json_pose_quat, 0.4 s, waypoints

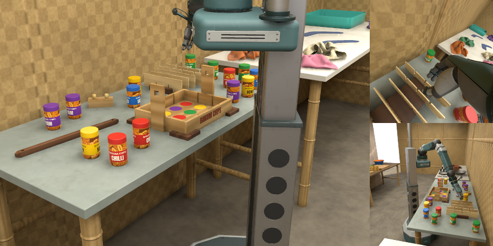R 236 -677 181, 34 1 -94, -25 -96 -10, 28, tips 15 25 125, 21 67 125, 4 68 125. Base. Camera 83 1249 572, 8 -93 -37, -100 -8 -1
{"arm": {"position": [0.236, -0.677, 0.181], "rotation": [0.026, -0.976, 0.133, -0.172], "gripper": 0.028, "thumb": [0.015, 0.025, 0.125], "index": [0.021, 0.067, 0.125], "middle": [0.004, 0.068, 0.125]}, "base": [0.000, 0.000, 0.000]}

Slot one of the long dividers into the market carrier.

{"arm": {"position": [0.211, -0.715, 0.139], "rotation": [0.008, -0.944, 0.229, -0.235], "gripper": 0.025, "thumb": [0.015, 0.026, 0.124], "middle": [0.004, 0.066, 0.125]}}
